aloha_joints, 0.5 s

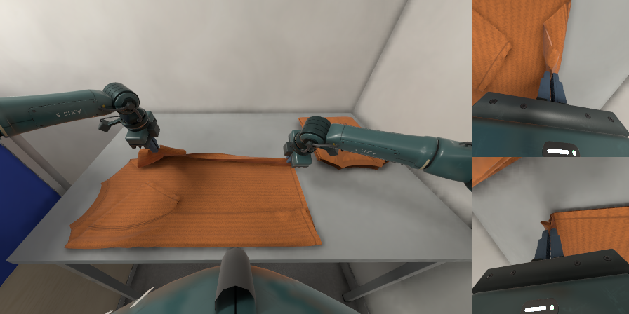R joints 81 44 -93 98 -123 67 -28, 572 -197 55, 48 0 -88, -88 0 -48, 4. L joints 99 47 -108 85 -93 68 -50, 580 281 101, 27 1 -96, 96 1 27, 4. Torso joints 325. Base. Head 0 42. Camera 113 0 480, 74 0 -67, 0 -100 0
[1.733, 0.812, -1.877, 1.484, -1.626, 1.185, -0.866, 0.04, 1.415, 0.760, -1.619, 1.703, -2.143, 1.164, -0.493, 0.04, 0.325, 0.000, 0.000, 0.000, -0.001, 0.735]

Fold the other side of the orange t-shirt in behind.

[1.756, 0.979, -1.897, 1.789, -1.775, 1.147, -0.690, 0.00, 1.384, 0.819, -1.633, 1.835, -2.301, 1.145, -0.373, 0.00, 0.325, 0.000, 0.000, 0.000, -0.001, 0.735]
